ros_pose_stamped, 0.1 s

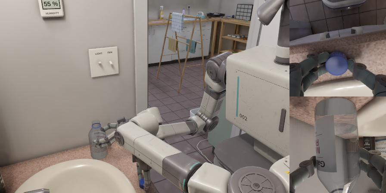R 571 -378 92, 88 -32 -35, 34 94 0, 63, tips 0 -39 145, 12 40 146, -12 40 146. L 471 -137 18, -1 0 -100, 22 98 0, 27, tips 0 22 145, 12 -21 146, -12 -22 146. Camera 732 448 649, -37 -83 -41, -91 41 0
right_pose: {position: {x: 0.5712, y: -0.3777, z: 0.0917}, orientation: {x: 0.141, y: 0.808, z: -0.098, w: 0.564}}
right_gripper: {position: 0.0627}
right_thumb: {thumb_x: 0.0000, thumb_y: -0.0394, thumb_z: 0.1450}
right_index: {index_x: 0.0115, index_y: 0.0404, index_z: 0.1465}
right_middle: {middle_x: -0.0115, middle_y: 0.0404, middle_z: 0.1463}
left_pose: {position: {x: 0.4706, y: -0.1369, z: 0.0185}, orientation: {x: -0.109, y: -0.994, z: 0.001, w: 0.003}}
left_gripper: {position: 0.0272}
left_thumb: {thumb_x: 0.0000, thumb_y: 0.0224, thumb_z: 0.1448}
left_index: {index_x: 0.0115, index_y: -0.0215, index_z: 0.1461}
left_middle: {middle_x: -0.0115, middle_y: -0.0222, middle_z: 0.1463}

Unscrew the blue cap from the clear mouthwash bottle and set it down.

right_pose: {position: {x: 0.5711, y: -0.3778, z: 0.0900}, orientation: {x: 0.141, y: 0.808, z: -0.098, w: 0.564}}
right_gripper: {position: 0.0477}
right_thumb: {thumb_x: 0.0000, thumb_y: -0.0085, thumb_z: 0.1365}
right_index: {index_x: 0.0115, index_y: 0.0140, index_z: 0.1414}
right_middle: {middle_x: -0.0115, middle_y: 0.0139, middle_z: 0.1411}
left_pose: {position: {x: 0.4708, y: -0.1366, z: 0.0171}, orientation: {x: -0.109, y: -0.994, z: 0.001, w: 0.002}}
left_gripper: {position: 0.0123}
left_thumb: {thumb_x: 0.0000, thumb_y: -0.0046, thumb_z: 0.1338}
left_index: {index_x: 0.0115, index_y: 0.0003, index_z: 0.1380}
left_middle: {middle_x: -0.0115, middle_y: 0.0016, middle_z: 0.1365}
